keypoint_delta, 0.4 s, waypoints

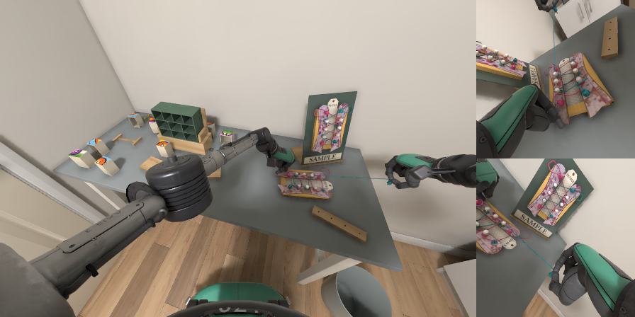R 477 406 292, 11 99 4, 4 -5 100, 0, tips 18 39 106, 19 50 108, 7 45 63, -10 43 56, -22 42 51. L 187 525 424, 6 100 1, -99 6 -13, 0, tips 13 -62 111, 23 -21 108, 6 -47 62, -10 -43 55, -22 -42 50. Base. Head 0 41. Camera 537, 0 72 69, 100 0 0

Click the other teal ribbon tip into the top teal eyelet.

R511492486501499500501499500t500506497i501494496m500500500r500499500l500500500 L499502500500500501500500501t506493496i501504497m500501500r500499500l500500499 B500500500
